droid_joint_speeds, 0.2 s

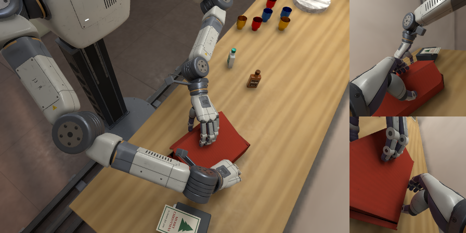R joints 60 14 -59 42 88 -60 -67, 682 -80 68, 6 1 -100, 23 97 2, 52, tips 14 14 124, 20 81 125, 4 80 125, -12 81 121, -28 83 110. L joints 49 34 -80 104 5 -36 78, 543 -28 121, 21 -45 -87, -86 33 -38, 67, tips 14 -5 124, 21 -88 125, 4 -86 125, -13 -89 122, -27 -89 109. Torso joints 738. Base. Camera 705 -334 823, -33 39 -86, 76 65 0

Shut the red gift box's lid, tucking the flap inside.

[0.00, -0.01, 0.00, -0.02, 0.00, 0.00, -0.02, 0.46, 0.000, 0.000, 0.000, 0.000, 0.000, 0.000, 0.000, 0.000, 0.000, 0.000, 0.000, 0.000, 0.000, 0.000, 0.000, 0.45, -0.03, -0.21, -0.07, 0.79, -0.09, -0.15, 0.45, 0.000, 0.000, 0.000, 0.000, 0.000, 0.000, 0.000, -0.005, 0.000, 0.000, 0.000, 0.000, 0.000, 0.000, 0.000, 0.005, 0.000, 0.000, 0.00]
